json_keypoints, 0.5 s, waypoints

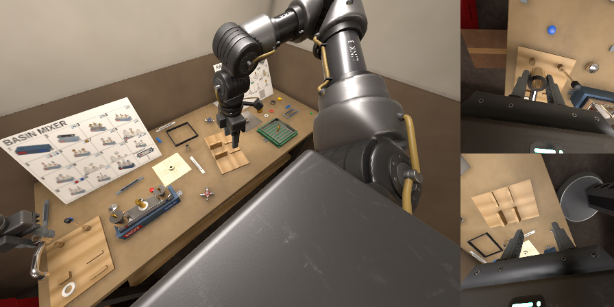R 399 -300 233, 0 0 -100, -96 27 0, 57. L 549 346 104, 1 0 -100, -1 -100 0, 33. Base. Camera 107 -48 642, 47 -40 -79, -65 -76 0
{"right": {"points": [398.7, -299.3, 353.0, 436.2, -310.2, 233.1, 361.8, -289.0, 232.9]}, "left": {"points": [548.4, 345.7, 224.4, 549.1, 318.9, 104.4, 549.8, 372.4, 104.4]}, "base": [0.0, 0.0, 0.000]}

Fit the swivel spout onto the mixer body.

{"right": {"points": [398.8, -300.1, 352.9, 436.4, -310.9, 233.0, 361.9, -289.6, 232.8]}, "left": {"points": [501.0, 190.1, 288.2, 501.0, 168.5, 168.1, 501.5, 212.0, 168.2]}}
